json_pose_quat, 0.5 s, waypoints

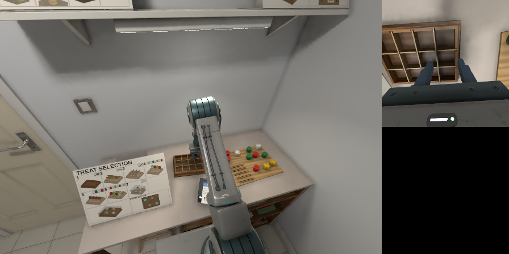R 593 -66 75, 0 0 -100, -7 -100 0, 50. Base. Head -14 40. Camera 6 130 856, 74 -19 -64, -24 -97 0
{"arm": {"position": [0.593, -0.066, 0.075], "rotation": [0.001, -0.999, 0.037, -0.002], "gripper": 0.050}, "base": [0.000, 0.000, 0.000], "head": [-0.245, 0.698]}

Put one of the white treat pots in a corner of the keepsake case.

{"arm": {"position": [0.594, -0.275, 0.091], "rotation": [-0.001, -0.969, -0.246, -0.001]}}
